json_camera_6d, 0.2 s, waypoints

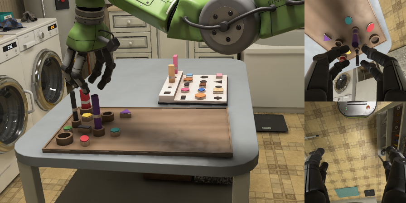R 568 -57 804, 5 93 37, -94 -8 33, 126, tips 18 -74 147, 18 74 147, -18 74 147, -18 -74 147. L -146 -42 853, -10 85 51, -72 30 -63, 24, tips 19 20 147, 18 -20 147, -18 -21 147, -18 20 147. Base. Camera 401, -5 -93 -37
{"right": {"position": [0.568, -0.057, 0.804], "rotation": [-0.337, 0.361, -0.869, -0.940, -0.076, 0.333], "gripper": 0.126, "thumb": [0.018, -0.074, 0.147], "index": [0.018, 0.074, 0.147], "middle": [-0.018, 0.074, 0.147], "ring": [-0.018, -0.074, 0.147]}, "left": {"position": [-0.146, -0.042, 0.853], "rotation": [0.691, 0.429, -0.581, -0.716, 0.296, -0.633], "gripper": 0.024, "thumb": [0.019, 0.020, 0.147], "index": [0.018, -0.020, 0.147], "middle": [-0.018, -0.021, 0.147], "ring": [-0.018, 0.020, 0.147]}, "base": [0.000, 0.000, 0.000]}

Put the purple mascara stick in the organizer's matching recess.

{"right": {"position": [0.568, -0.056, 0.804], "rotation": [-0.337, 0.362, -0.869, -0.940, -0.077, 0.333], "gripper": 0.126, "thumb": [0.018, -0.074, 0.147], "index": [0.018, 0.074, 0.147], "middle": [-0.018, 0.074, 0.147], "ring": [-0.018, -0.074, 0.147]}, "left": {"position": [-0.146, -0.041, 0.854], "rotation": [0.691, 0.430, -0.581, -0.715, 0.294, -0.634], "gripper": 0.024, "thumb": [0.019, 0.020, 0.146], "index": [0.018, -0.021, 0.146], "middle": [-0.018, -0.021, 0.146], "ring": [-0.018, 0.020, 0.147]}, "base": [0.000, 0.000, 0.000]}
